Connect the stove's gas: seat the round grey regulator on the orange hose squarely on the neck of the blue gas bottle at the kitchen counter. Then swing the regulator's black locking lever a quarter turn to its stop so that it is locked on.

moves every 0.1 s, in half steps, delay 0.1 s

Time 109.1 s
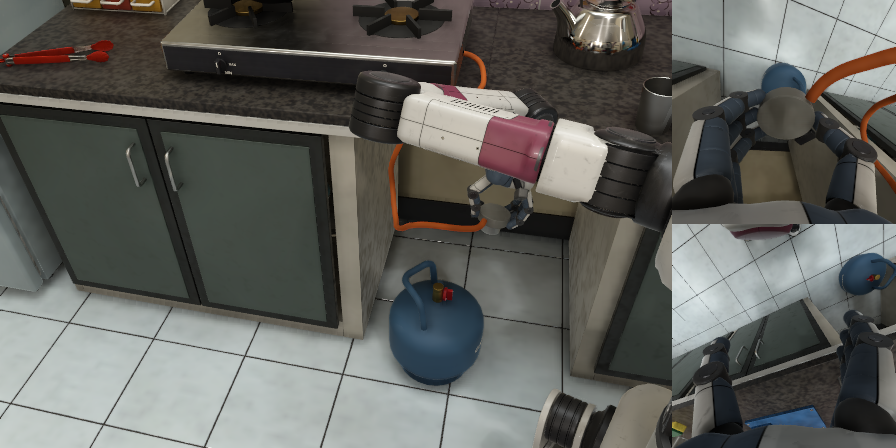C542 R659651447500600500419500558126t500425645i523574647m500574647r477574647e723577402 L568720494484599500402484515056t500539645i523471647m500465647r477476647e512631462

L475570512499542502500
L474572513500542500500
L475572516499544497500
L475570516499544497500
L474570518499542497500
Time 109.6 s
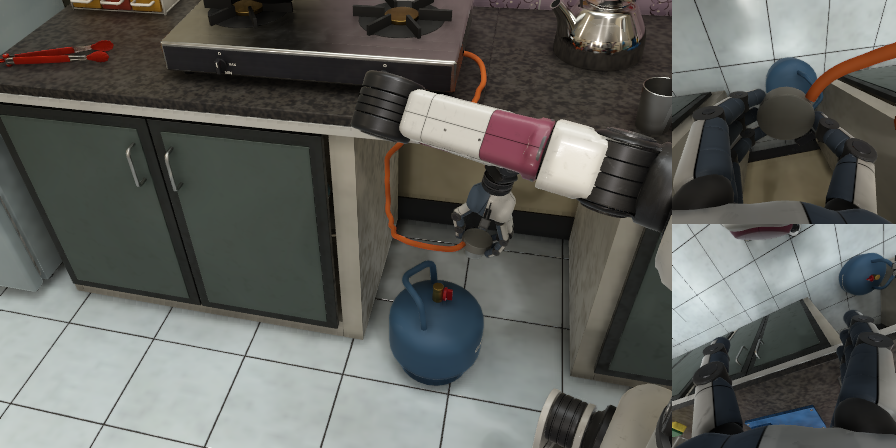C542 R659651447500600500419500558126t500425645i523574647m500574647r477574647e723577402 L562738497487599504412487545056t500539645i523471647m500465647r477476646e513633464

L471572520497542496500
L470572522497542496500
L472572521497542496500
L472570521497542496500
L470570522497540496500
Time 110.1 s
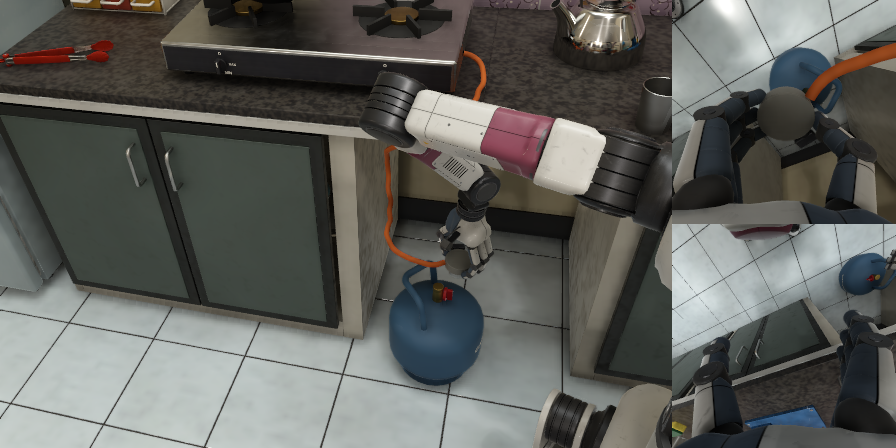C542 R659651447500600500419500558126t500425645i523574647m500574647r477574647e723577402 L555759502496600505432493573057t500540645i523471647m500465647r477476646e517638469

L471572523497540496500
L475572529497542496500
L478572540496542498500e540556536
L486568559496538503500e547566535
L493564574497534505500
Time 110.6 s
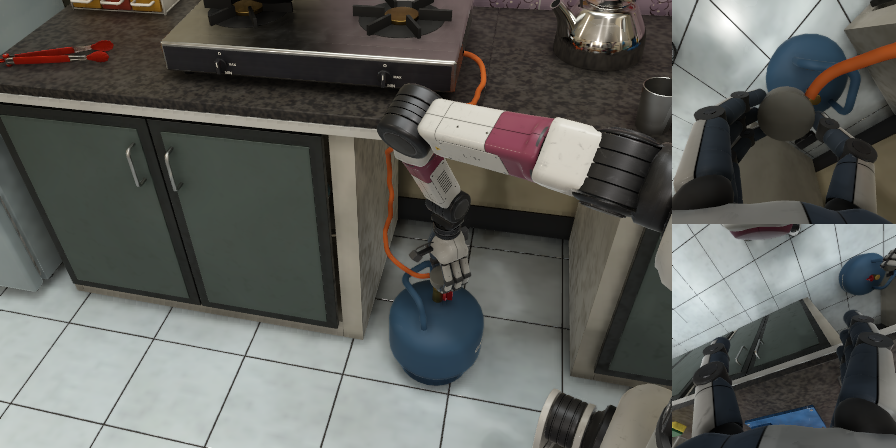C542 R659651447500600500419500558126t500425645i523574647m500574647r477574647e723577402 L548779511503600502461500592056t500540645i523472647m500465647r477476646e525649478

L501552578499528506500
L504540571499522506500
L506534551499516506500
L503532531502510505500
L499526518502506505500
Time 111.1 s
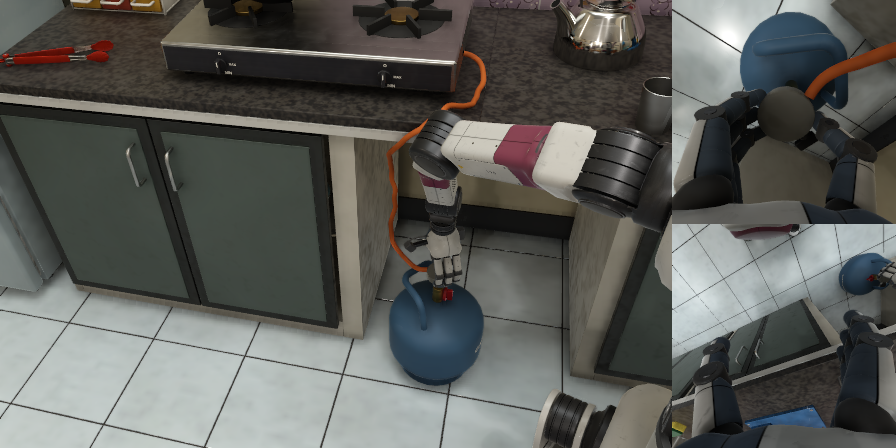C542 R659651447500600500419500558126t500425645i523574647m500574647r477574647e723577402 L550792527502600500479501598056t500540645i523472647m500465647r477476646e539666485

L499520511
L501510507
hold
hold
hold
Li500517494
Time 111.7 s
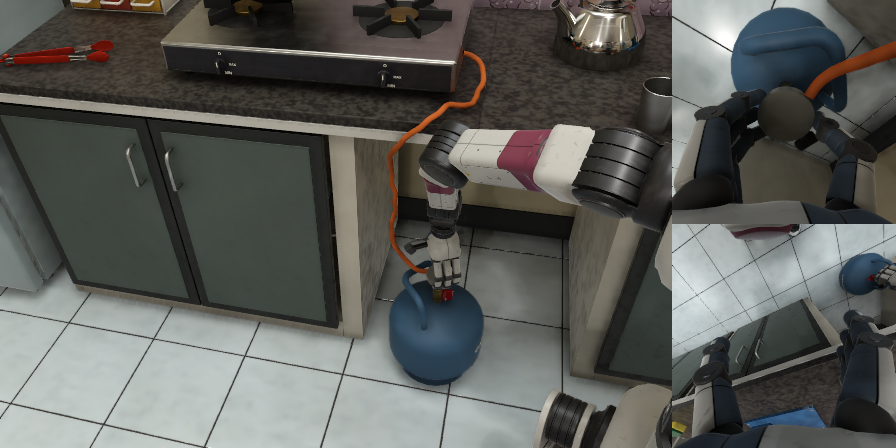C542 R659651447500600500419500558126t500425645i523574647m500574647r477574647e723577402 L549796529501600501480500598056t500540645i523472647m500465647r477476646e543672485

hold
L497498501
hold
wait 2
L502500501495504513500
L505500503491504525500
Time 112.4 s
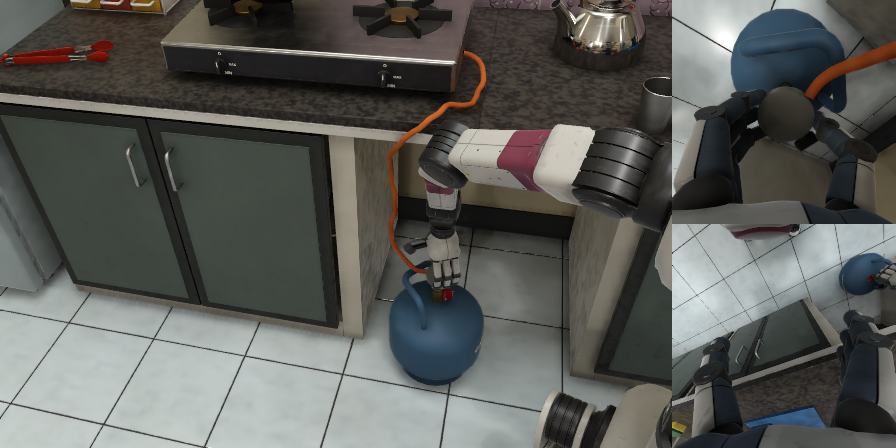C542 R659651447500600500419500558126t500425645i523574647m500574647r477574647e723577402 L549796529499600500480500598056t500540645i523472647m500465647r477476646e545672485

L507500504489504528500
L504502505490502526500m500517495r500515497
L503504504495502518500
L504508502
L503508499
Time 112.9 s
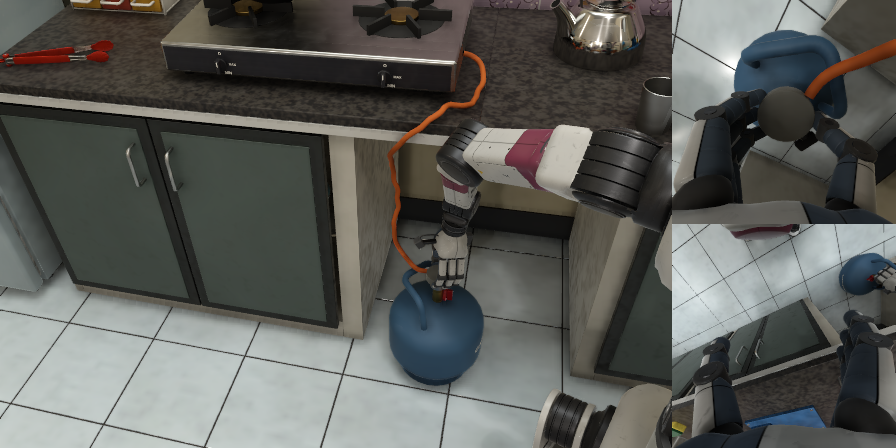C542 R659651447500600500419500558126t500425645i523574647m500574647r477574647e723577402 L550798530483598494480502598056t500540645i523472647m500466647r477476646e552674488

L504510497
L505514498
L508518498
L508522498
L508526498i500516495m500516497
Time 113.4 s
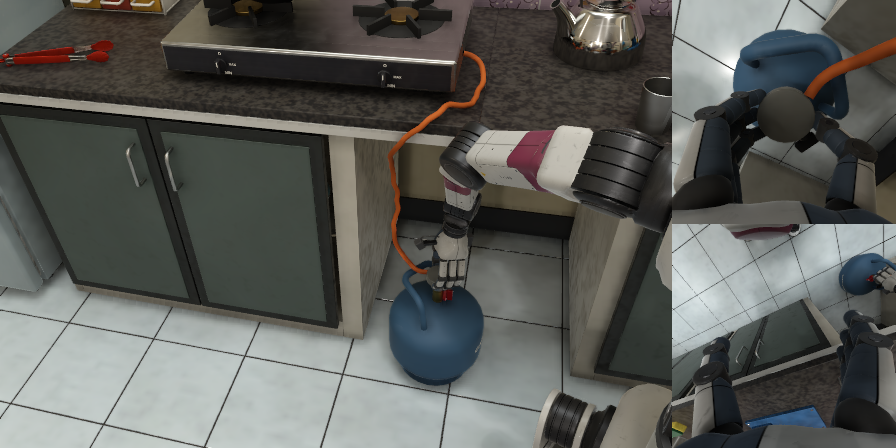C542 R659650447500600500419500558126t500425645i523574647m500574647r477574647e723577402 L550798530483598495480502598056t500539645i523472647m500465646r477475645e554676488

hold
hold
L511528497
L512532495
hold
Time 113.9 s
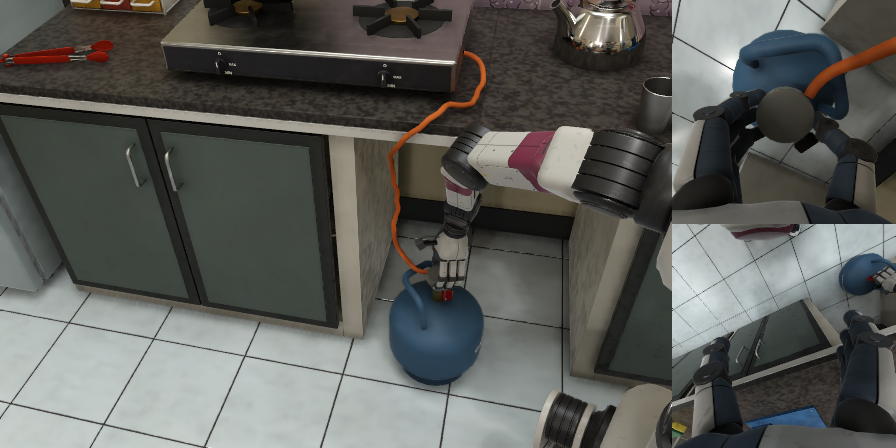C542 R659651446500600500419500558126t500425645i523574647m500574647r477574647e723578402 L550799530483598495480502598056t500539644i523471647m500465646r477475645e554677488

hold
L509524496498502499500
L506514497500502496500
L503508499500500491500
L500500500502500492500
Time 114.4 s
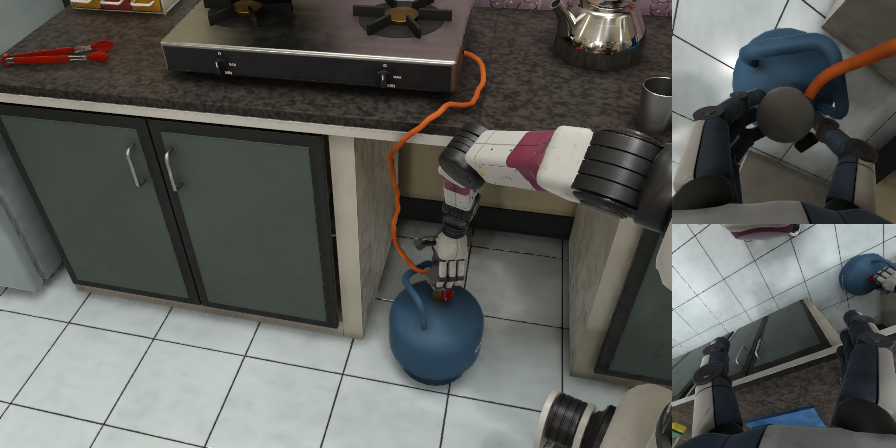C542 R659651447500600500419500558126t500425645i523574647m500574647r477574647e723578402 L550798530485599495480502598056t500539644i523471647m500465646r477475645e553676488

L500498500502500492500
L500496500503500495500
hold
hold
hold
L499496502
